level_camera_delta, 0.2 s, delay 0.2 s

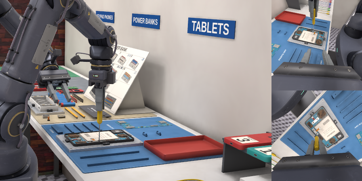R -102 316 1412, 0 100 0, 20 0 98, 15. L -249 329 1574, 44 63 -64, -82 0 -57, 40. Base. Camera 1301, 1 18 98, 100 -4 0

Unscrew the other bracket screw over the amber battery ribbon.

R501505500500475500485 L500500500 B500500500
